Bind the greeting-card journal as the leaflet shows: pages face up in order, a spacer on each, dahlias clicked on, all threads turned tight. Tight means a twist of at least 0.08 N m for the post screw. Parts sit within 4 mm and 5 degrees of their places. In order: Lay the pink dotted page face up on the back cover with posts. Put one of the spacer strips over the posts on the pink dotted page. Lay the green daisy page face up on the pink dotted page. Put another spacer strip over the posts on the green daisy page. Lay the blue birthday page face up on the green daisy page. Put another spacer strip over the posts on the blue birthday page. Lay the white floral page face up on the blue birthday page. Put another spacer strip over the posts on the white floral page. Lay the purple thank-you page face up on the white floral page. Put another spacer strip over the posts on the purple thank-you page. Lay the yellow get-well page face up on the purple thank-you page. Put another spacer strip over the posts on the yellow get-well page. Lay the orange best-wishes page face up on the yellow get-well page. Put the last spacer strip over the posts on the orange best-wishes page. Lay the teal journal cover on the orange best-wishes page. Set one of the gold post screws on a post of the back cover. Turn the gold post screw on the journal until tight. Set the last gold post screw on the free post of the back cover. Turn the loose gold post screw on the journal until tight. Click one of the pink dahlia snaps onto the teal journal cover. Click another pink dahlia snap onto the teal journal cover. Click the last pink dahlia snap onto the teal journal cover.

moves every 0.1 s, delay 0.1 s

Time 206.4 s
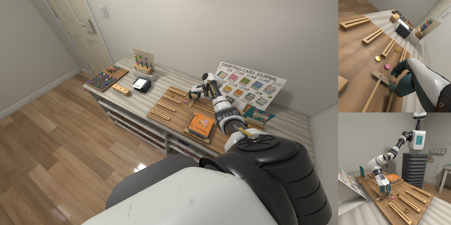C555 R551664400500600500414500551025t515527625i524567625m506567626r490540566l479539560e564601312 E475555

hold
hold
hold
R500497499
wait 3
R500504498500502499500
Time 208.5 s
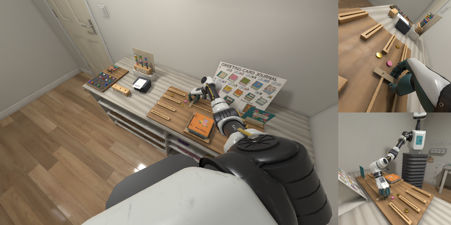C555 R551670400500600500417500556017t515531625i524563625m506563626r490540566l479539560e562602312 E475555

Rt500503499i500499500m500498499
Rt501509497i499497499m500496498r500500498l500500499
Rt501516495i499495498m499494497r500500497l501500497
R500496499t501517494i499493497m499493496
R500486499t501516495i499492497m499491496r500500497l501501497
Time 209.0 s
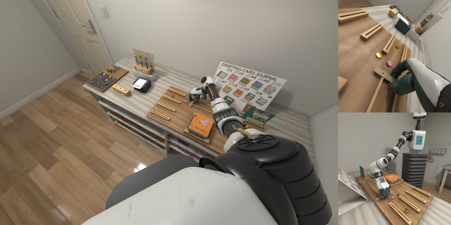C555 R551670400500600500417500555014t515532624i524561626m506561626r490540564l479539559e562602312 E475555

R500475497r500500497
R499467487499500500500l500500498
R497465475499499500500r500500497l500500498
R495468461
R493473451499499499500r500501497l500501498
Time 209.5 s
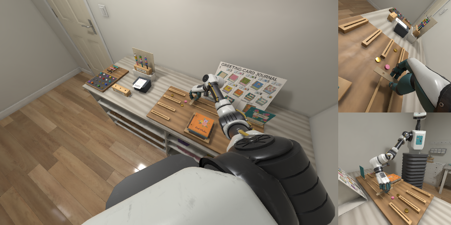C555 R551660397501600500417500555013t515533624i524561625m506561625r490540560l479540555e570604306 E475555

R492478443498499499500
R491479438497499498500m500492497r500501498l500501498
R489481433497499497500
R487483431497498495500
R488490436496497495500r499501499l500501499
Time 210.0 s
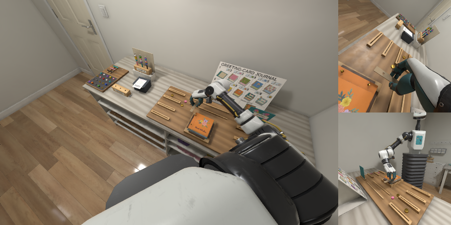C555 R547649371504600498416505554013t515533624i524561625m506561626r490541557l478541552e596598286 E475555

R490499446496497495500
R494511465497498497500
R496520483
R498520495
R498512500
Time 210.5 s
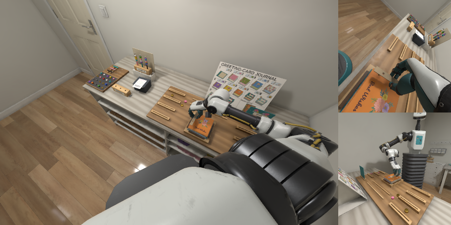C555 R543650349511599494415512550013t515533624i524561625m506561626r490542556l478542551e607587278 E475555

hold
hold
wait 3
R499499501
hold
hold
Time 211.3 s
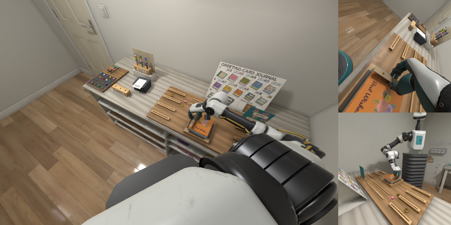C555 R543654349511599494415512550013t515533624i524561625m506561626r490542556l478542551e604593276 E475555

R498500500
hold
hold
R498500500501499499500
R497502500501498499500
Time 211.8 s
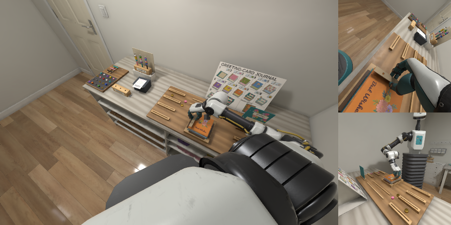C555 R543654349510599494415512550013t515533624i524561625m506561626r490542556l478542551e603594276 E475555

R497503500
R498503500500499500500
R499503500
R498504500
R498503500
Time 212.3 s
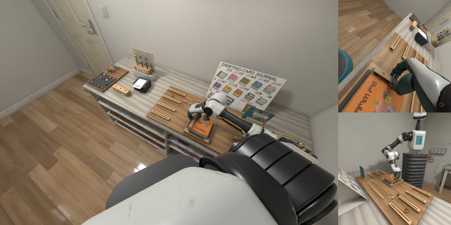C555 R542656349511599495414512549013t515533624i524561625m506561626r490542556l478542551e601597275 E475555

hold
hold
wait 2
R499500499
hold
R499500500
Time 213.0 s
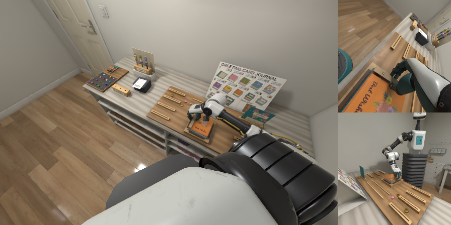C555 R542657349511599495414512549013t515533624i524561625m506561626r490542556l478542551e600598274 E475555

hold
R499500500
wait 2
Rt501508498i499496499m500495498
Rt501500500i500499500m500499500
Rt500498500i500502500m500502500
Rt500496500i500504500m500504500
Rt500494500i500506500m500507500r500499502l500499501
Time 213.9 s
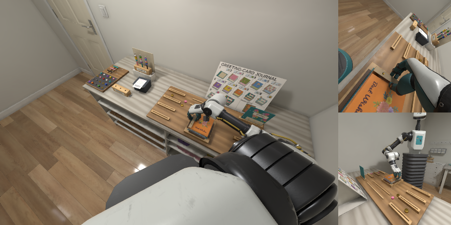C555 R542657349511599495414512549016t515532624i524562625m506562626r490542556l478542551e600599274 E475555

Rt500493500i500505500m500505499r501497503l501498505
R499499500t500494500i500502500r500499506l500499503
Rr500500504l501498505
Rt500499500r500499503l500499504
Rt500502500r500500502
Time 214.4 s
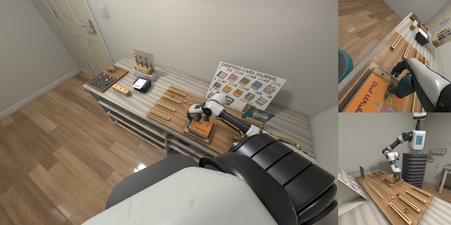C555 R542657349511599495414512549029t515524624i524568625m506568625r490540561l478540555e600599274 E475555

R499491500m500499500r500500502
R499479500r500500502l501500501
R500471508500503502500r500500502
R501472521499508506500r500500502l501500501
R503480539499515511500
